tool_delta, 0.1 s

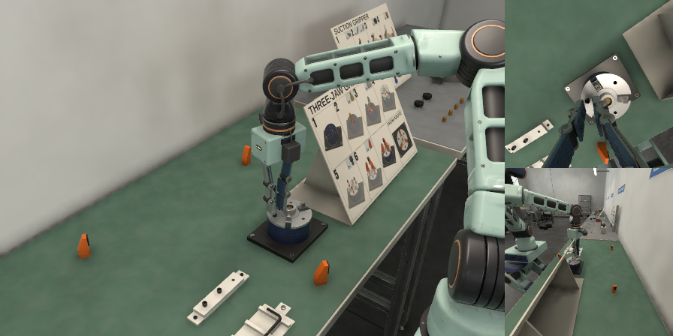R 53 623 833, 0 100 0, 83 0 56, 16. Base. Camera 1573, 0 54 84, 100 0 0

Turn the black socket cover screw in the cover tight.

R501499500500500444500 B500500500
